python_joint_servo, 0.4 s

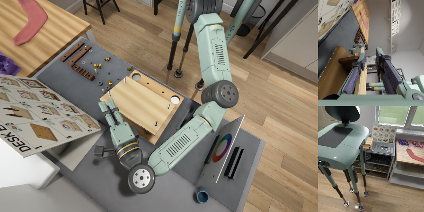R joints -47 76 77 65 25 100 10, 744 -52 921, -41 -90 -12, -27 -1 96, 24. Torso joints 593. Base. Camera 804 170 1375, -34 -18 -92, -57 82 5
arm.servo_j([-0.822, 1.322, 1.348, 1.137, 0.432, 1.739, 0.176])
arm.gripper.move(0.024)
torso.move(0.593)
base.move(0.000, 0.000, 0.000)

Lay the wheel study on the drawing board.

arm.servo_j([-0.760, 1.177, 1.064, 1.140, 0.654, 1.823, 0.022])
arm.gripper.move(0.030)
